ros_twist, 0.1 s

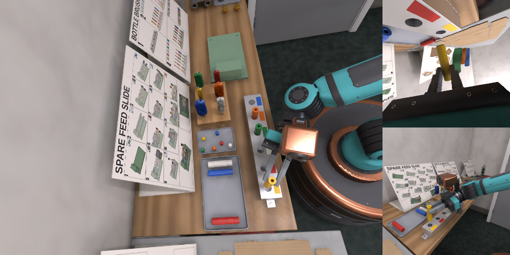R 573 51 122, 68 68 -29, -72 70 -5, 19. Camera 709 144 731, 3 -46 -89, -94 29 -18

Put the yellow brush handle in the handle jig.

twist: {linear: {x: -0.004, y: 0.001, z: -0.050}, angular: {x: 0.06, y: 0.03, z: -0.02}}
gripper: {position: 0.000}
